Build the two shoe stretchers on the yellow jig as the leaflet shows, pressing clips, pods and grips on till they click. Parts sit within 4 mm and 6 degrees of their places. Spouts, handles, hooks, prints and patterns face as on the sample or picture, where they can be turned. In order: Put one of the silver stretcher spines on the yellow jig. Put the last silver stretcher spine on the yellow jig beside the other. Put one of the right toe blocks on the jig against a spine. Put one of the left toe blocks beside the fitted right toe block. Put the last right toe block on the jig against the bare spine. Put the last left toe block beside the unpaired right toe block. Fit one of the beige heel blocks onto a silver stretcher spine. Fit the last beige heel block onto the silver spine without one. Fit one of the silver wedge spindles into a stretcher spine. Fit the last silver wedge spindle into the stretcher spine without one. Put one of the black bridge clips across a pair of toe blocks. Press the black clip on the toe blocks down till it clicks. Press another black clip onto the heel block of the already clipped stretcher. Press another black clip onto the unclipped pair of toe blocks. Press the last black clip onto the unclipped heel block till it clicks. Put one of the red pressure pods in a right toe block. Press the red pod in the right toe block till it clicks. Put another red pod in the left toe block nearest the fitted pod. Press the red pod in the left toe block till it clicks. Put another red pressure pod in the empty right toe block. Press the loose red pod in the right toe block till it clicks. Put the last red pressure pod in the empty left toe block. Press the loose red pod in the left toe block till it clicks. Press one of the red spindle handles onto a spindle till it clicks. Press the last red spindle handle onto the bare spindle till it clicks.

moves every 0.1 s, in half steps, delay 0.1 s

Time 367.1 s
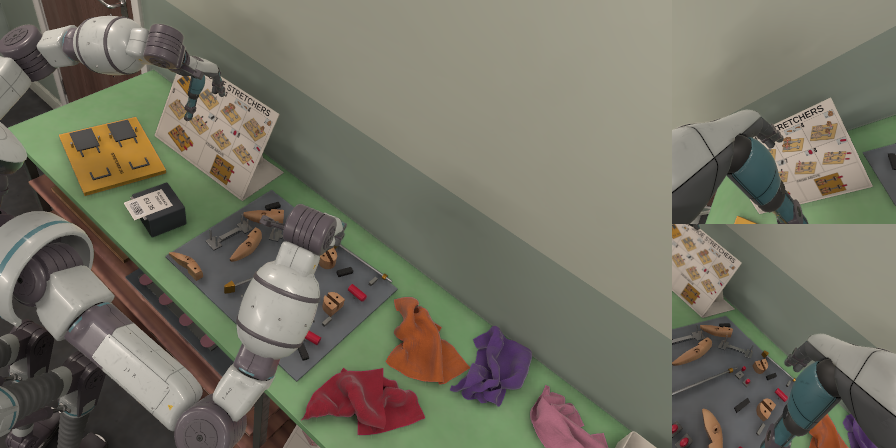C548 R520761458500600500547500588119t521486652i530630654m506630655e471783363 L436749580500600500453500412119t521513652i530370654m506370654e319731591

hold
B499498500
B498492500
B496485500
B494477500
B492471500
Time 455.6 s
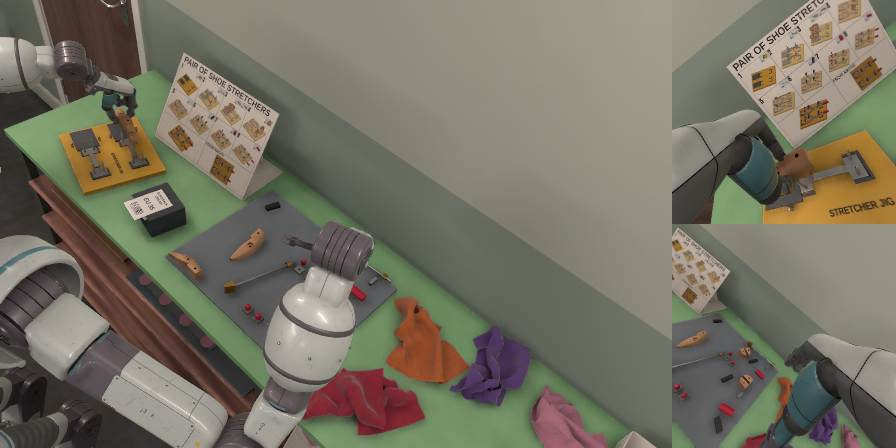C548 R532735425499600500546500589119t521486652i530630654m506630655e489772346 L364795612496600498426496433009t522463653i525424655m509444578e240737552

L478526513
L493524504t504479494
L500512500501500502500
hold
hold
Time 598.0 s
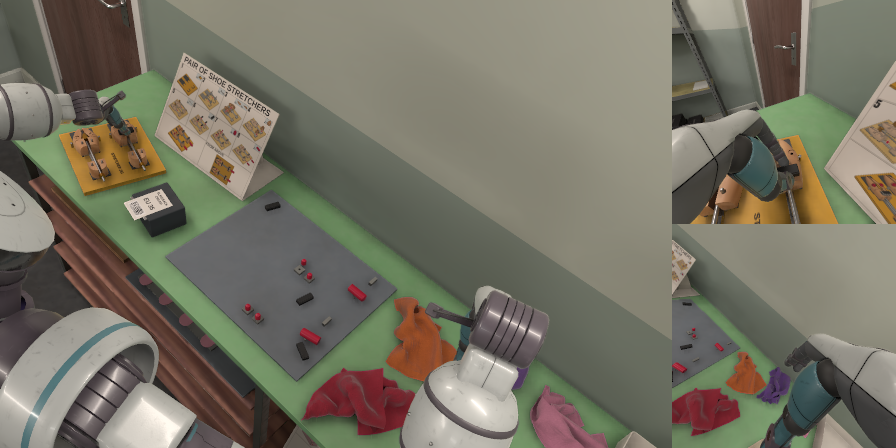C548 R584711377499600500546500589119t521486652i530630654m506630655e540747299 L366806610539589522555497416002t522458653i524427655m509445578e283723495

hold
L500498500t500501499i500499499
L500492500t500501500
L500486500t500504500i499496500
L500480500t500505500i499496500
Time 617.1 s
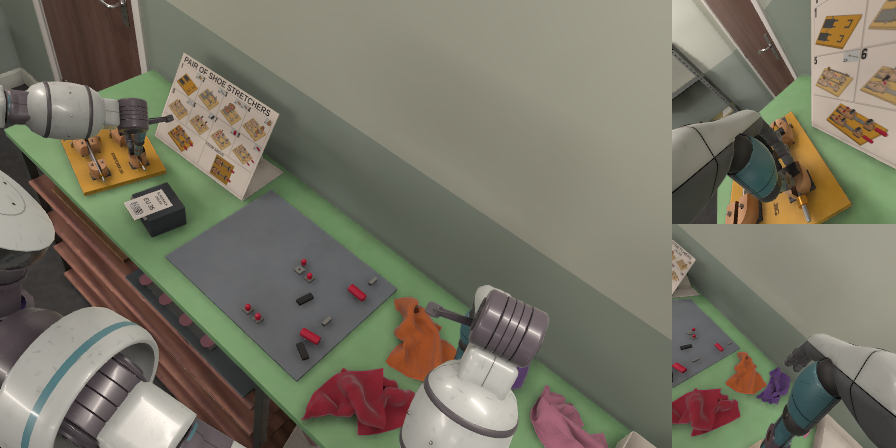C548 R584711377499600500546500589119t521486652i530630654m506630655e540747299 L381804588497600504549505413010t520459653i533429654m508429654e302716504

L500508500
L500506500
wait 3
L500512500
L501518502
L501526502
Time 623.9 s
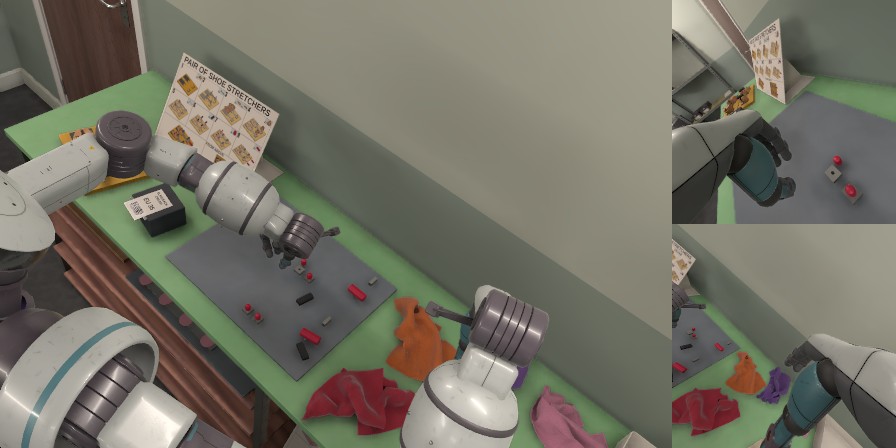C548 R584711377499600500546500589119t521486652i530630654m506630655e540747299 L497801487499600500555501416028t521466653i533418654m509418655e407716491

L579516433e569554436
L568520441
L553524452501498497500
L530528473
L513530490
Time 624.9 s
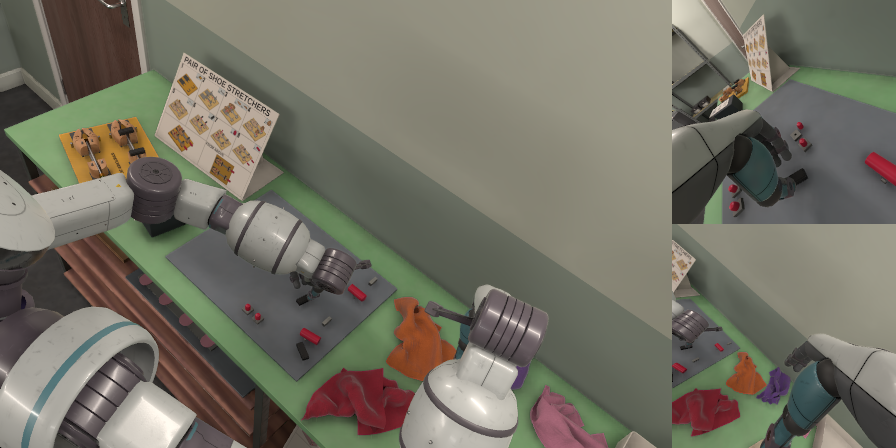C548 R584711377499600500546500589119t521486652i530630654m506630655e540747299 L517810470500600500556500417028t521466653i533418654m509418655e425732473

L500510500
L500520500
L499528498500502500500e499524494
L501528497e496530493
L500526500e496534493
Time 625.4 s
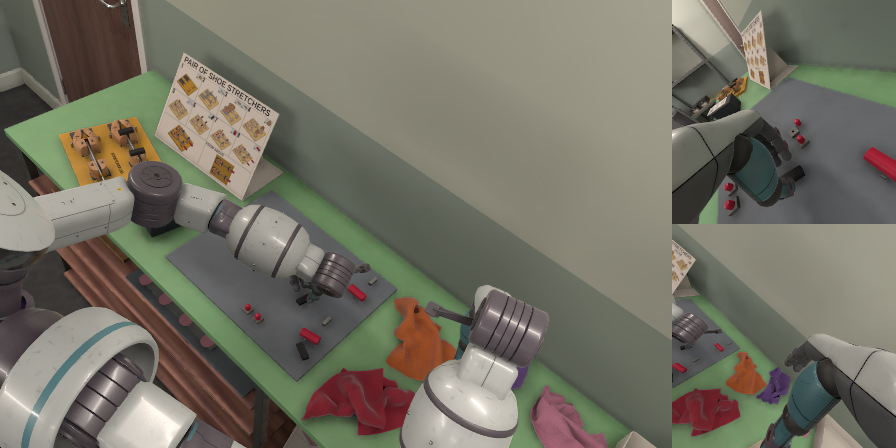C548 R584711377499600500546500589119t521486652i530630654m506630655e540747299 L517814469500600500556500417028t521466653i533418654m509418655e425734472

L500524500e496530493
L500518500e497520495
L500516500
L500510500
hold
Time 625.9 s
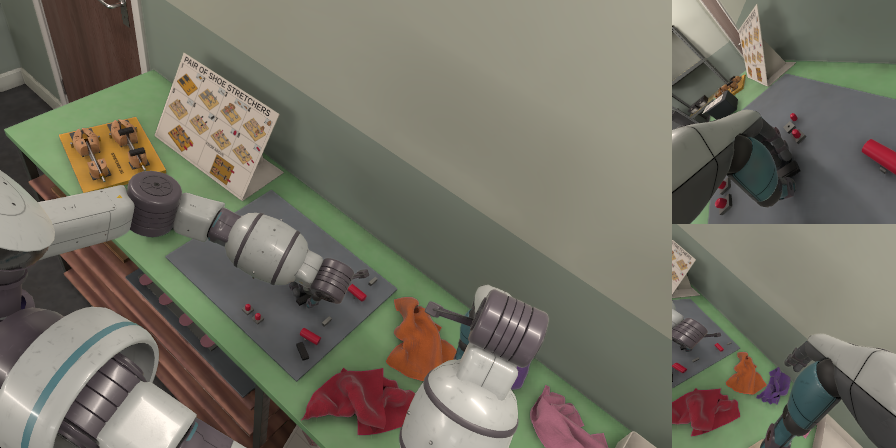C548 R584711377499600500546500589119t521486652i530630654m506630655e540747299 L517818469500600500556500417028t521466653i533418654m509418654e424740471

hold
Lt500497500i500502500m500503500
Lt500496500i500504500m500505500
hold
Lt500496500i500504500m500505500
Lt500496500i500504500m500505500
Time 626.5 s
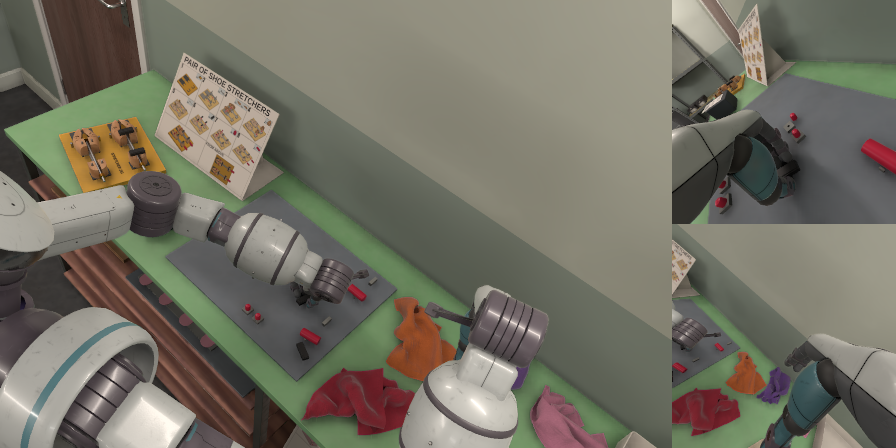C548 R584711377499600500546500589119t521486652i530630654m506630655e540747299 L517818469501600500555499417022t521465653i533422654m509422654e424740471

Lt500496500i500504500m500505500
Lt500495500i500504500m500505500
Lt500494500i500504500m500505500
Lt500493500i500504500m500505500
Lt500498499i500502500m500500499
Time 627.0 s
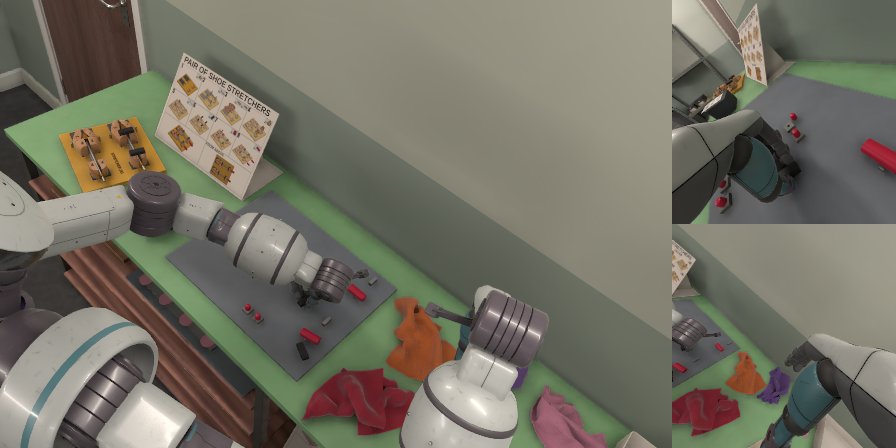C548 R584711377499600500546500589119t521486652i530630654m506630655e540747299 L517818469501600499555499417015t521463654i533427655m509429655e424740471

Lt501484495i499505498m500506497
Lt503471490i498511496m499512494
Lt504461484i497516493m498517491
hold
L498504504
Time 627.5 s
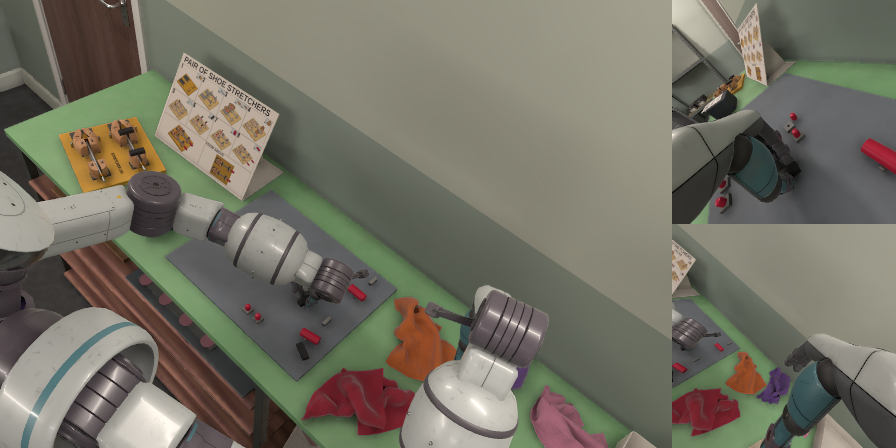C548 R584711377499600500546500589119t521486652i530630654m506630655e540747299 L517818469501600499555499417011t521461653i533429654m508430654e424740471

L499498503m500516492
L499486503i498516494
L500474500t504464486
L500464500
L499460498
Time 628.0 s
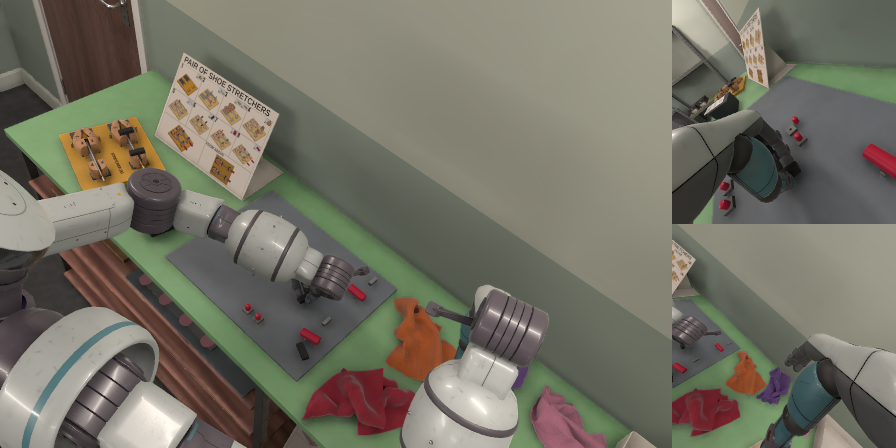C548 R584711377499600500546500589119t521486652i530630654m506630655e540747299 L517816470500600500556500417010t521460653i534429654m509430654e424739472

L500466500
L500482500
hold
L500502500
hold
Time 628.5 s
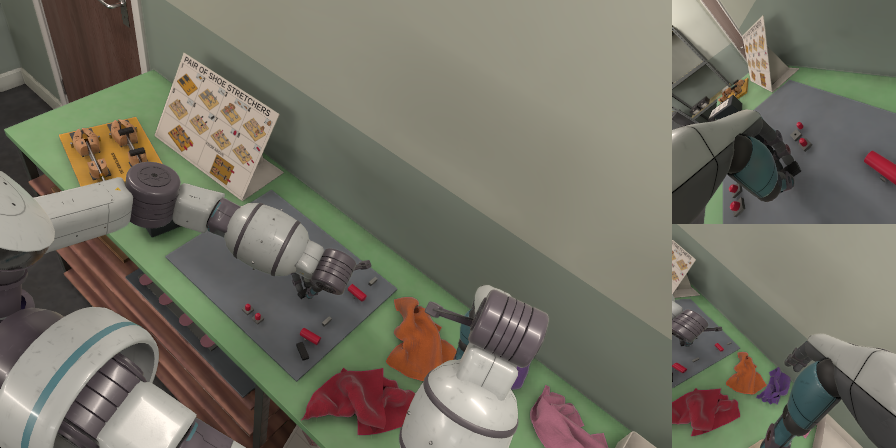C548 R584711377499600500546500589119t521486652i530630654m506630655e540747299 L517809469500600500556500417010t521459653i534429654m509430654e424736473

L500498500
L500486500
L495472503
L480462514
L462462527
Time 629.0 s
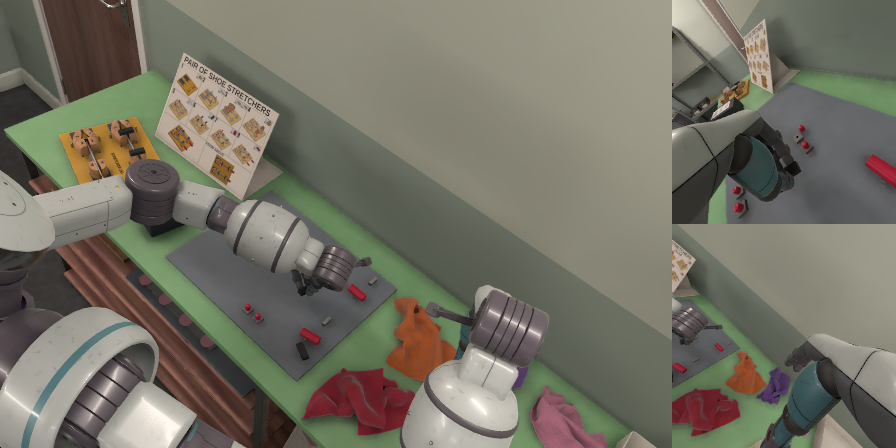C548 R584711377499600500546500589119t521486652i530630654m506630655e540747299 L517806470500600500556500417010t521459653i534429654m509430654e423734474

L440468545
L421476556e422492565
L409484566498502501500e410476572
L404486569e410438572
L402486570500502500500e416402566
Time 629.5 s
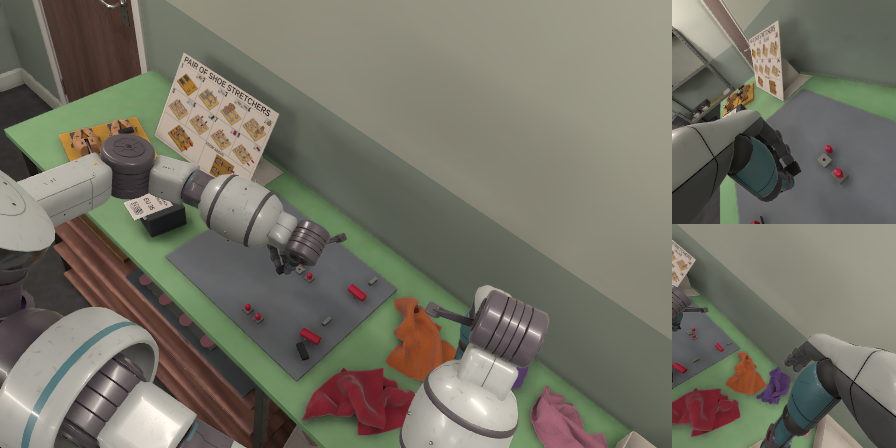C548 R584711377499600500546500589119t521486652i530630654m506630655e540747299 L501799481501600500555500416010t521459653i534429654m509430654e408729488

L402488570498502501500e419386555
L402490570498502501500e418402546
L400488571e406436542
L399494569t505465486i496517493m499517491
L401492572498502501500
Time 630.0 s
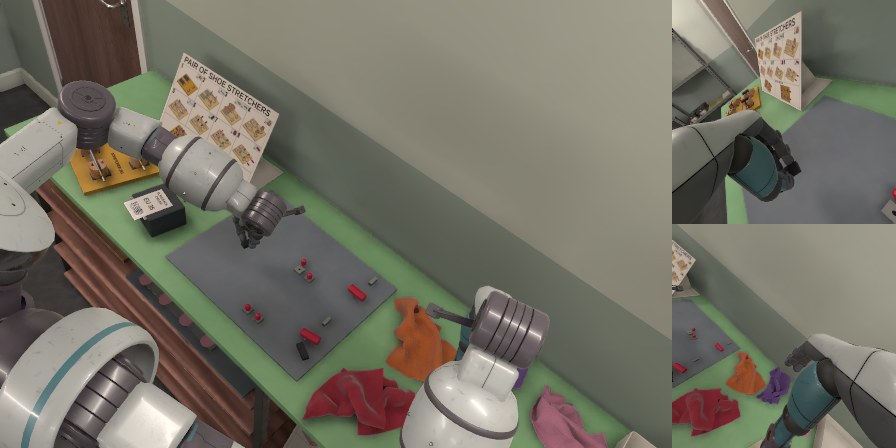C548 R584711377499600500546500589119t521486652i530630654m506630655e540747299 L474796500501600500553499415010t521459653i534429654m509430654e386707502

L401494572
L401492572
L402492570
L401494568498502501500
L402494570
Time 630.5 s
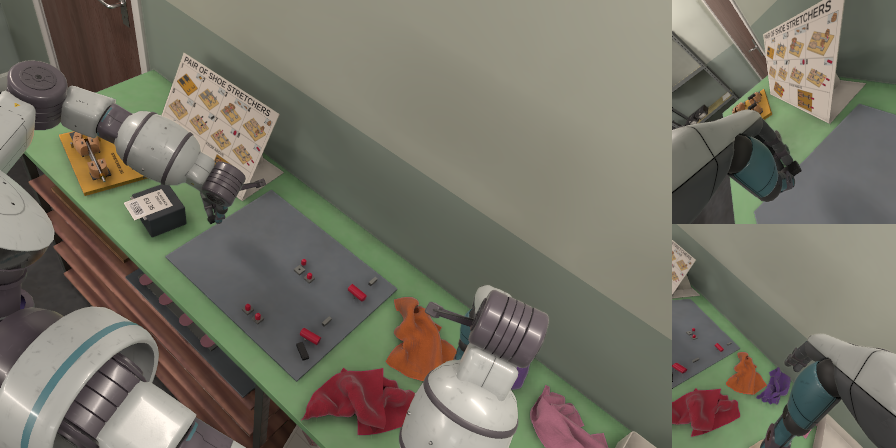C548 R584711377499600500546500589119t521486652i530630654m506630655e540747299 L449795518501600499553499415010t522459653i532428654m511430654e358703509

L400494571500502500500
L401496568e395484499
L400494571e399484495
L402494570500502500500e397500491
L402494570e397508487
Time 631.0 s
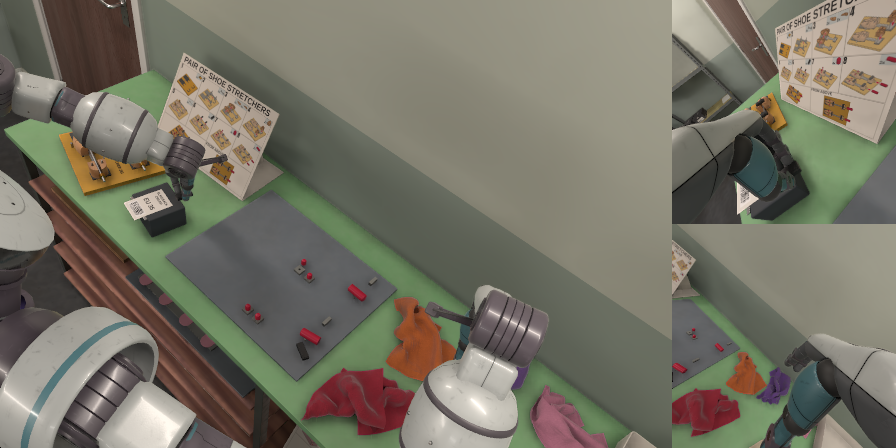C548 R584711377499600500546500589119t521486652i530630654m506630655e540747299 L424793536501600499551498414010t522459653i532428654m511430654e332699510

L401498568500502500500e399506483
L401494572e409496480
L400498571e412500478
L402496570502502499500e417498474
L403496567e421498472
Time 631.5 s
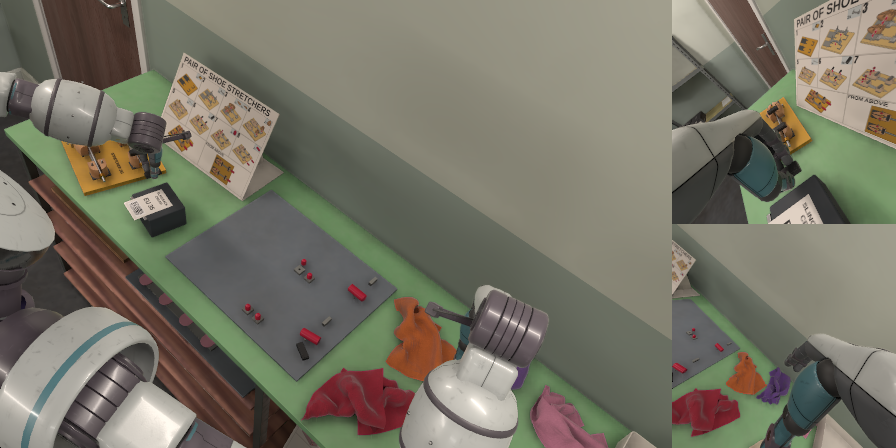C548 R584711377499600500546500589119t521486652i530630654m506630655e540747299 L399792554501600498550498413010t522459653i532428654m511430654e307700506

L402494570500502500500e428500473
L399500569e433504473
L400500571500502500500e437504472
L402498570e442504472
L402500570e450504474
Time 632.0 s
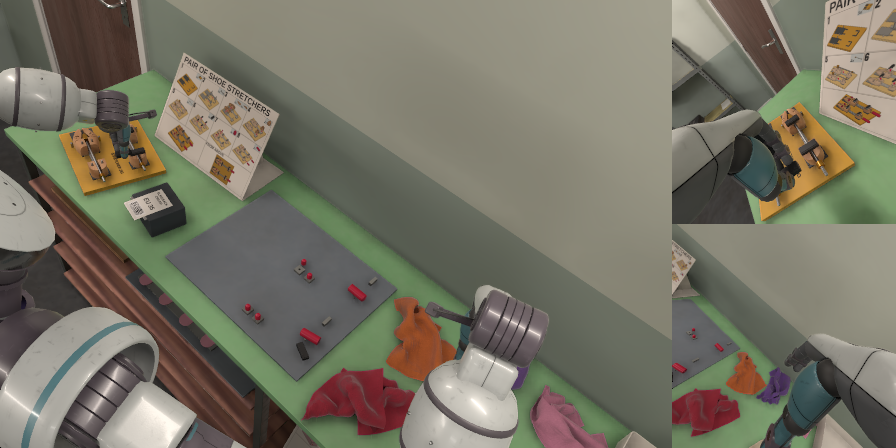C548 R584711377499600500546500589119t521486652i530630654m506630655e540747299 L374792572501600497548497412010t522459653i532428654m511430654e289700499

L402500570502502499500t503465486i498517493m496518491e455504475
L402502570
L406510565
L413514561m500516491
L432524550500502500500
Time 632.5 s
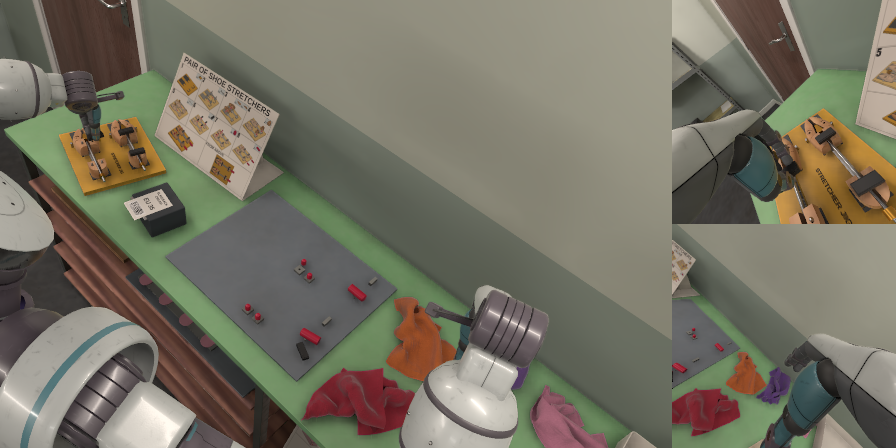C548 R584711377499600500546500589119t521486652i530630654m506630655e540747299 L349793589502600497547497412010t521460653i532428654m506431654e279702493

L450536534
L475540517
L490536506
L501520502e508500505
L500508500
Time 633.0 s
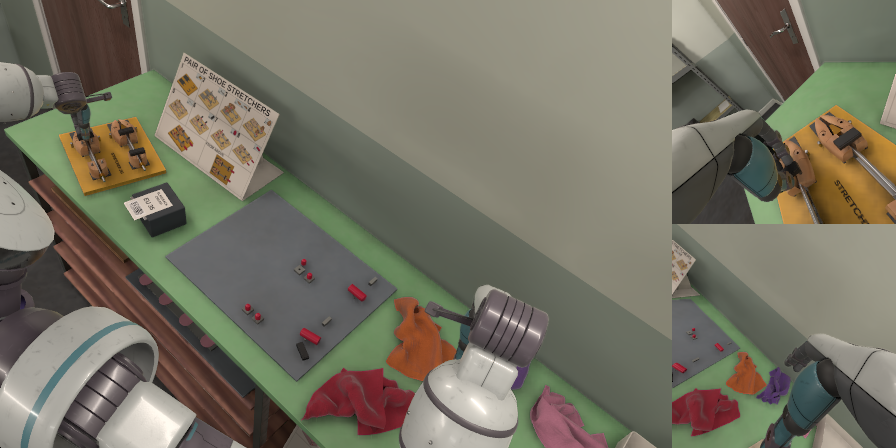C548 R584711377499600500546500589119t521486652i530630654m506630655e540747299 L340801596502600497546496411010t522460653i532428654m509431654e277706492

hold
hold
hold
L502504499501502497500
L502508499502504496500t502465486
L500510500
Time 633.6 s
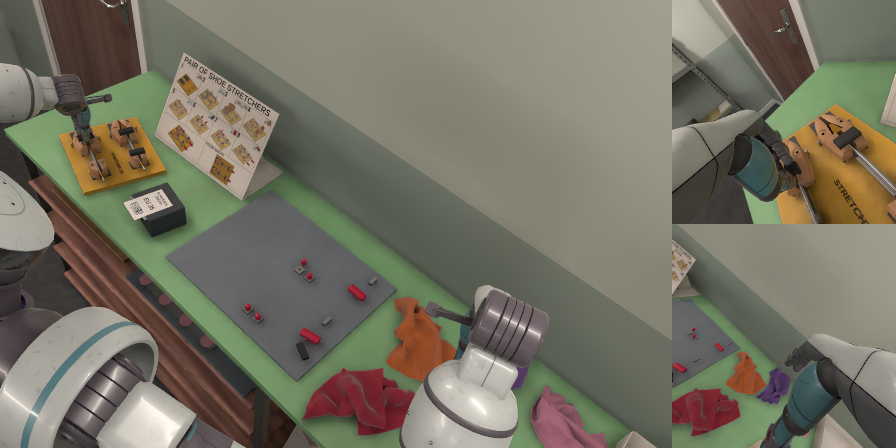C548 R584711377499600500546500589119t521486652i530630654m506630655e540747299 L340802596502600497546497411010t522460653i532428654m509431654e278705493

L500510500
L500510500
L500510500
L500510500
L500510500
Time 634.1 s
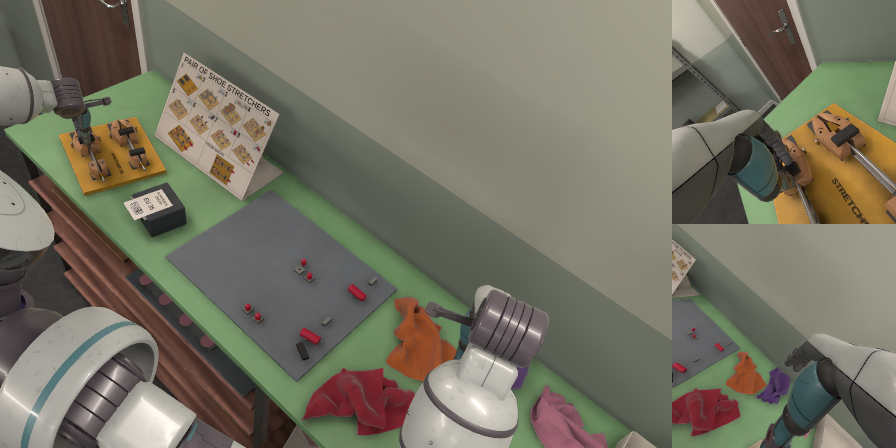C548 R584711377499600500546500589119t521486652i530630654m506630655e540747299 L340804596503600498545497411010t521460653i532429654m509430654e277706492

L500508500
L500506500
hold
hold
hold
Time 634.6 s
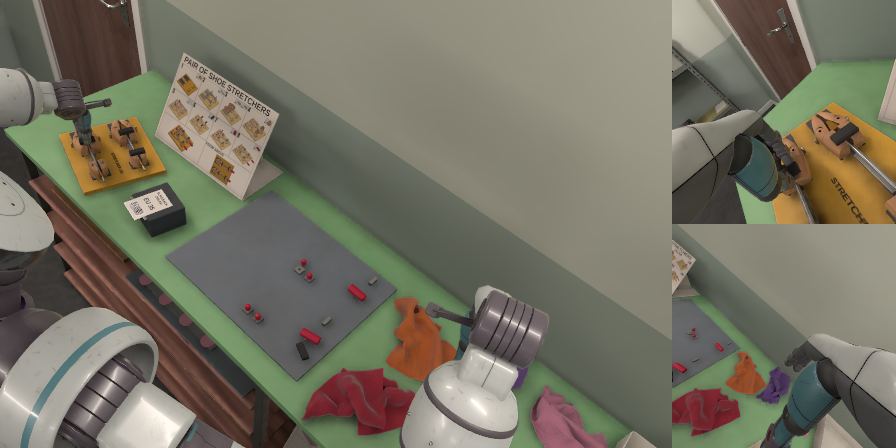C548 R584711377499600500546500589119t521486652i530630654m506630655e540747299 L341805596503600499545497411010t521460653i532429654m509431654e278707493

hold
L500512500
L500518500
L500524500
L500532500
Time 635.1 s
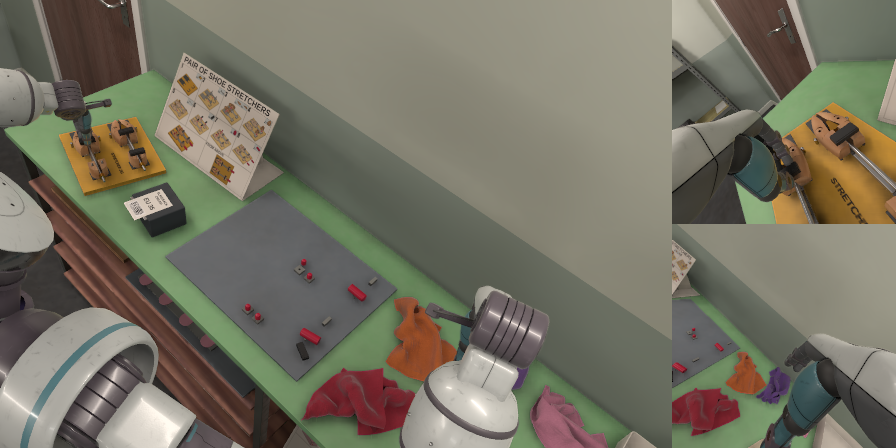C548 R584711377499600500546500589119t521486652i530630654m506630655e540747299 L341805596503600499545497411010t521460653i532429654m509431653e278707493

L500538500t505463485i498515494
L500542500
hold
hold
L500530500
L500518500
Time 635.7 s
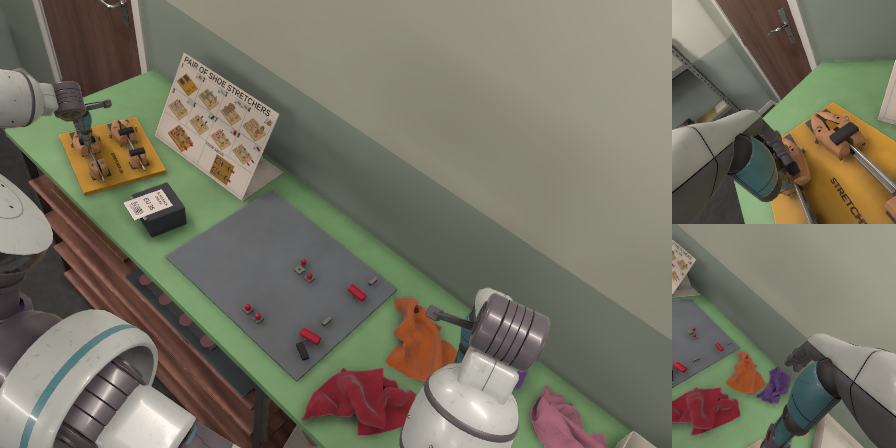C548 R584711376499600500546500589119t521486652i530630654m506630655e539747299 L341806596504600499545498411010t521460653i532429654m509430653e278708493

L500508500
L500500500
L500496500
L500494500
L500492500
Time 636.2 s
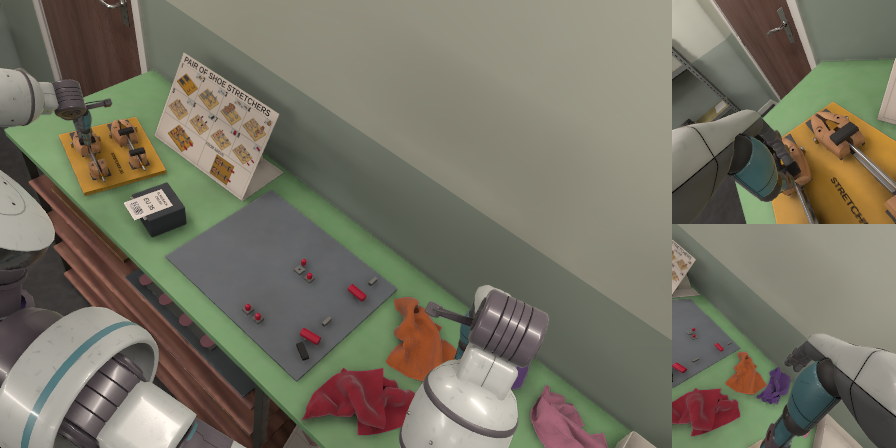C548 R584711377499600500546500589119t521486652i530630654m506630655e540747299 L341805596503600498545497411010t521460653i533429654m509430653e278707493

hold
hold
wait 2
L502502499t502481494i499508497m499508496
L500506500t500499500i500500501m500501500
L500504500t500501500i500499500m500499500
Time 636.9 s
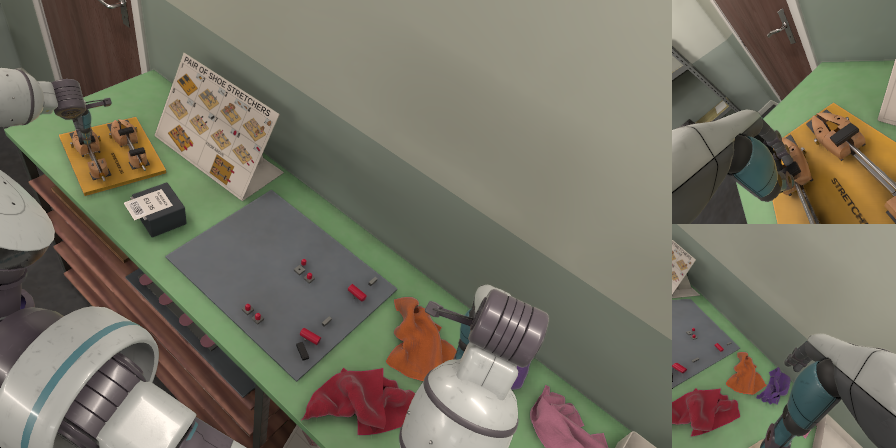C548 R584711377499600500546500589119t521486652i530630654m506630655e540747299 L341805596503600499545497411010t521460653i533429654m509430653e277707492

L500498500
Lt500500499i500499499m500499499
L500496500
L500494500t500503500i500495500m500495500
L500488500t500504500i500493501m500492501
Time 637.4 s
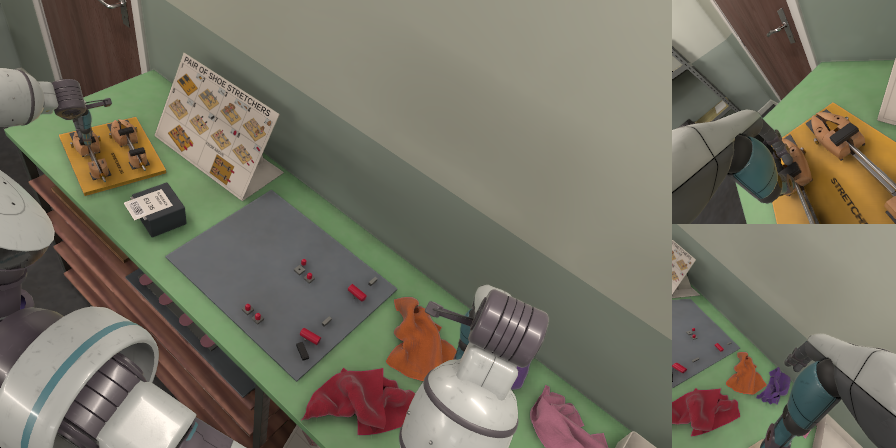C548 R584711377499600500546500589119t521486652i530630654m506630655e540747299 L341805596503600498545497411015t521463653i533427654m509428653e277707493

L499472498t500503500
L501454497t500499500i501498500m500497501e492478495
L509444492500504500500t500498500i501500500m500499500
L519444482500508500500
L541458459500512500500
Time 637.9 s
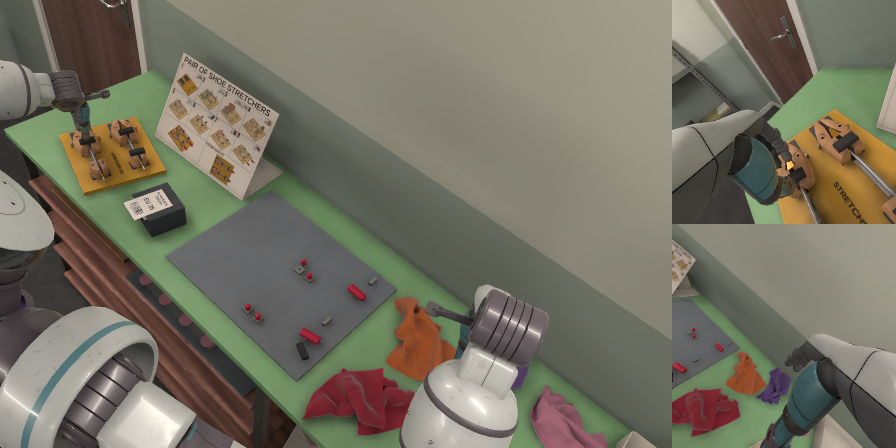C548 R584711377499600500546500589119t521486652i530630654m506630655e540747299 L341796595504600499544497410023t521464653i534421655m509421654e276704491

L565474441498518501500
L582488426498522501500
L586492421500522500500e500494500
L587498419500522500500e504494502
L587500419498522501500e511492507
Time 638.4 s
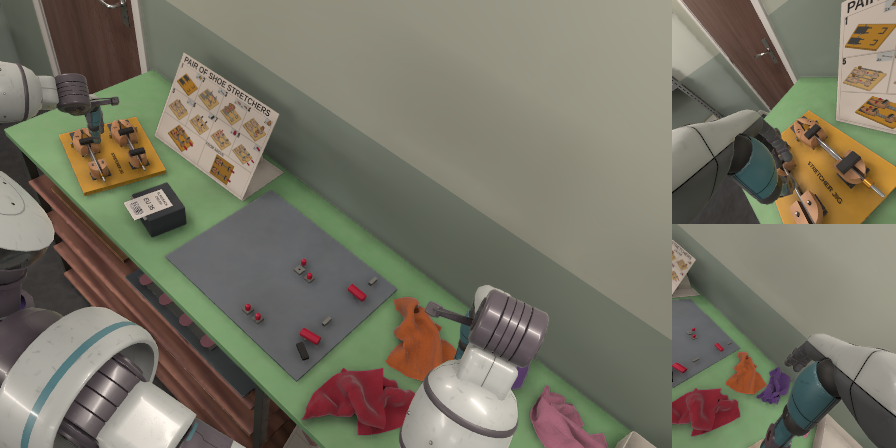C548 R584711377499600500546500589119t521486652i530630654m506630655e540747299 L357789580503600499530498405023t521464653i534421655m509421654e273702489

L586500421497522499500e515494510
L586502421497522499500e519494512
L588504420499522498500e523496515
L588502420500522500500e529496518
L585504420500522500500e536498521
